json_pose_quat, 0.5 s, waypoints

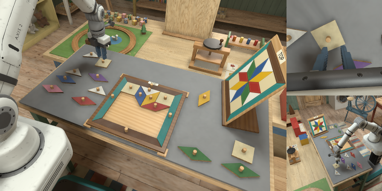R 657 24 78, 0 0 -100, -32 -95 0, 27. Camera -98 -437 680, 66 21 -72, 30 -95 1
{"arm": {"position": [0.657, 0.024, 0.078], "rotation": [0.001, 0.987, -0.163, -0.002], "gripper": 0.027}}

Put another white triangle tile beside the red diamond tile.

{"arm": {"position": [0.718, 0.126, 0.066], "rotation": [-0.002, 0.987, -0.163, -0.001]}}
